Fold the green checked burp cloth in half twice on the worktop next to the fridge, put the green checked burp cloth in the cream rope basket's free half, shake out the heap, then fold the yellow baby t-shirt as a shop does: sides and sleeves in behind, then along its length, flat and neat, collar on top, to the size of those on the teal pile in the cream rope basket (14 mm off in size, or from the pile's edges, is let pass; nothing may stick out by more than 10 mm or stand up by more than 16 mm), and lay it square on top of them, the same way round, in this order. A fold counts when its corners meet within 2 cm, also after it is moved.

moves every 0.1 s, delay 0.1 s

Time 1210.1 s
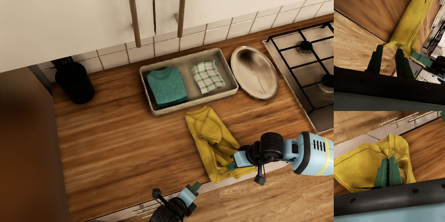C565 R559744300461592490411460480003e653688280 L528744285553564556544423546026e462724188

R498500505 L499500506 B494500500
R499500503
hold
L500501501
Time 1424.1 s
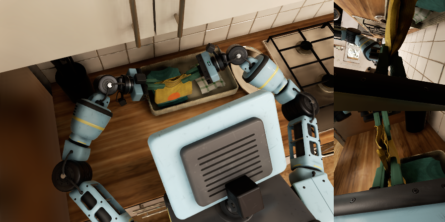C565 R513711378411537474472500596007e623716351 L498710373587541526471501596006e426710288

hold
hold
hold
hold
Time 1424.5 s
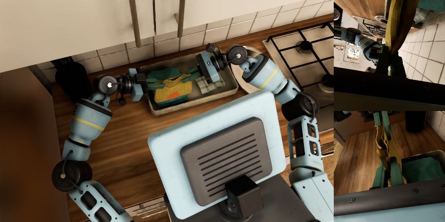C565 R513711378411537474472500596007e623716351 L498710373587541526471501596006e426710288

hold
hold
hold
R500502500499500500500 L500502500499500500500
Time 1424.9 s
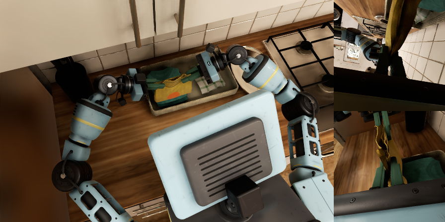C565 R513711378411537474472500596007e623716351 L498710373587541526471501596006e426710288

R499504500498500500500 L499504500498500499500
R499506501497500499500 L498507501498500499500
R498507502497500499500 L498507501498500499500
R498506501497500500500 L498507501497500499500
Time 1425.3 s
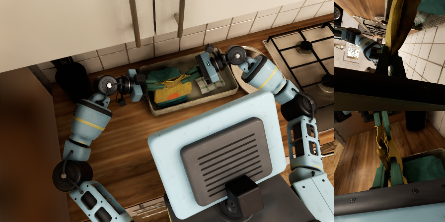C565 R513713378411536473472503596007e623717351 L497712373588541525471503596006e426711288

R499506501497500500500 L498507502496500499500
R499505502496500499500 L499506502496500499500
R499505503495500498500 L499505502496499498500
R499504503495501499500 L498504502495499498500
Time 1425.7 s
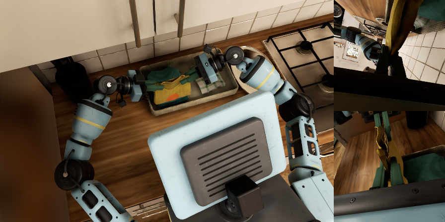C565 R512715379411536470472508596007e621719351 L497715374588541523471508595006e427712289

R499504503495502499500 L498504503495499498500
R500503503494501499500 L499504503495499498500
R500503503494501499500 L499503503494498498500
R499502503495501498500 L499502503495498498500
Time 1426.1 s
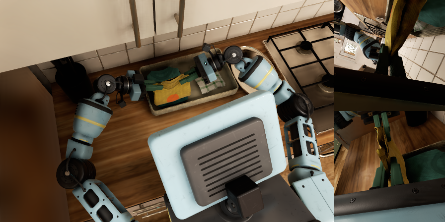C565 R512717380411535469473517595007e620719351 L496717375589539522470516594006e428713290

R499502502496501498500 L499502502496499499500
R499501502497501499500 L499502502497500499500
R500501502497501500500 L499500502498500499500
L500500501
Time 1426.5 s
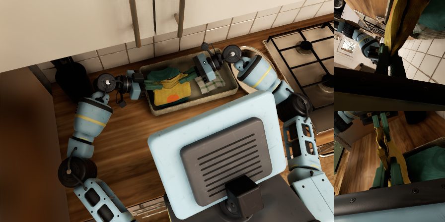C565 R511718381412535468475522594007e618719352 L496718376590539521469522593006e429713291

L500500500499499500500
hold
hold
hold
R500501501498500499500 L499501500498500499500
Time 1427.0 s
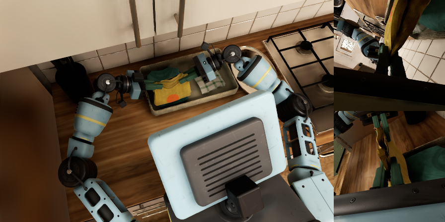C565 R511718381412534468475523594007e618719352 L496718377590539521469523592006e429713292

R500501501497501499500 L499501501497500499500
R500502501496502499500 L499502501495499498500
R500503501494502498500 L500503501494498498500
R500503501494501498500 L500504501495498498500
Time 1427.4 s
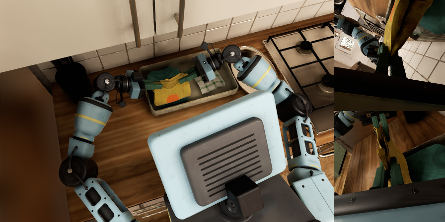C565 R511718382412534468477527594007e618719352 L496718377590538520468527591006e429713292

R500503501495501498500 L499503501495499498500
R500502501496501499500 L499502501496499499500
R500501501497501499500 L500501501498499499500
L500500500
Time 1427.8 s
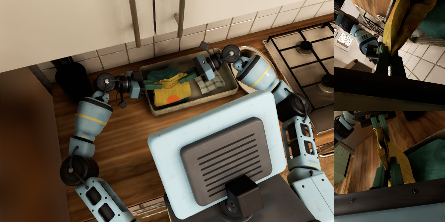C565 R511719382412534467479534592007e617719352 L495719377591537519467534588006e430714292

L499500500499500500500
hold
L500500500
hold
hold
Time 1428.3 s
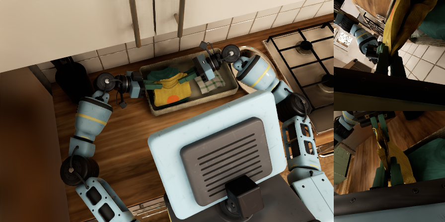C565 R511720382412534467480535591007e617719352 L496720378591537519467535588006e430714293

hold
B501500500
B509500500
B523500500
B534500500
B535500500
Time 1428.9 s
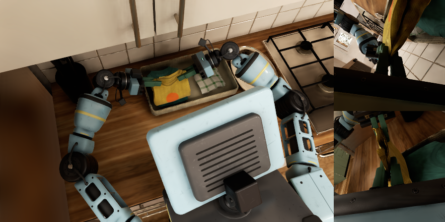C565 R510719387412534467480535592007e616719356 L494719383591537519467534588006e428714297

B523500500
hold
hold
hold
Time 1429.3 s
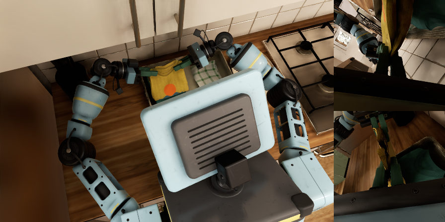C565 R507720397412534467479535591007e613719366 L491720392591537519467535588006e426714307

hold
hold
hold
hold
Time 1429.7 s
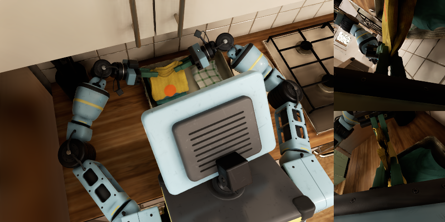C565 R507720396412534467480535591007e613719365 L491720391591537519467535588006e426714306

hold
hold
R500501499498501499500 L500500499498499499500
R501500496496501499500 L501500496496498499500
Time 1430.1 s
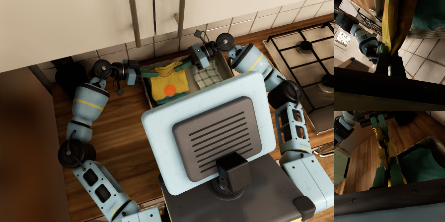C565 R507720396412534467480535591007e613719365 L491720391591537519467535588006e426714306

R501500495494502498500 L501501494494498499500
R501502496493503498500 L501502495493498498500
R501502497492503498500 L500502496492497497500
R501503497492503498500 L500503497492497498500
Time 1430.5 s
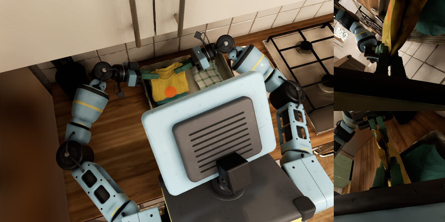C565 R507720394412534467483543589007e615719365 L492720389591537519466542584006e424714305

R500503498492503497500 L500503498492497498500
R500503499492503497500 L500503499492497498500
R500503502493503497500 L499504501492496498500
R500505504493504497500 L498504503493496499500
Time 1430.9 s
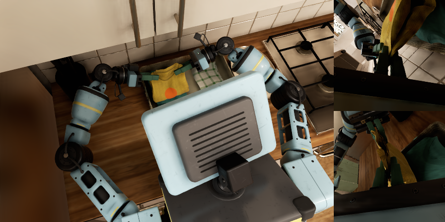C565 R507721393412533467489555583007e616720365 L492722388591536519463554575006e423715304

R499505505493504496500 L498505505493496500500
R499506506493503496500 L498506506492496500500
R498506507493503496500 L498507507492496499500
R498507507493504496500 L497507507492496499500
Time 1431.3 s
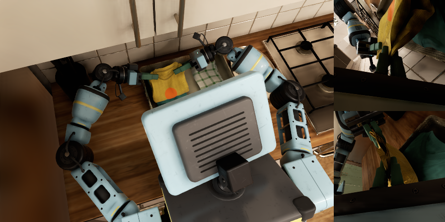C565 R507724395412535468497563577007e615719365 L491724391591537520459563566006e424714304

R498507507494504496500 L497507507493497499500
R499507507494504496500 L498506506493497500500
R499507507494504496500 L498507506492496500500
R499507506494503496500 L498507506493496500500
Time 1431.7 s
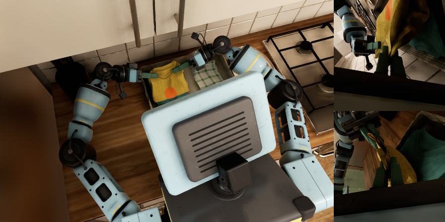C565 R506727398412537469505570571007e613719365 L490727394590539521457570557006e426715306

R499507506494503496500 L497507506493496500500
R499506507494503496500 L497507506493496500500
R499506506494503496500 L498506505494497500500
R499506505495503497500 L498506505494497500500
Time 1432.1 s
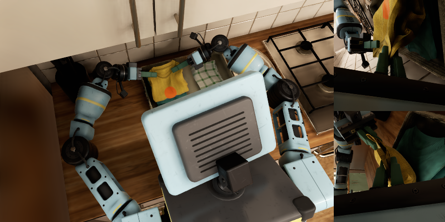C565 R505730401413540469512576564007e610718366 L490730396589541521454575547006e428714308

R499504504497502498500 L498505504495498500500
R500503503498502498500 L498503503497499500500
L499501501
hold
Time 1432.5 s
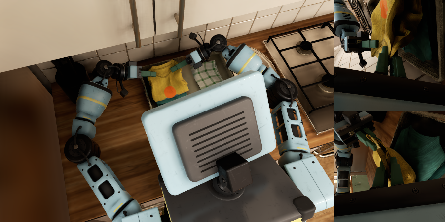C565 R505732402414541470516578560007e608718366 L489732398588542521453578542006e430714310

R500500501
R500500501
hold
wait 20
R501497499501499501500 L500497499501500500500
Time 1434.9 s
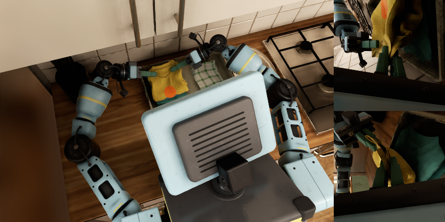C565 R504732402414541470516578560007e608718366 L489732398588542521453578542006e430714310

R502494498502498502500 L500494498503501500500
R502491497504498503500 L500491496505502500500
R502489496505497504500 L500489495507503500500
R502488496505497504500 L500488495507504500500
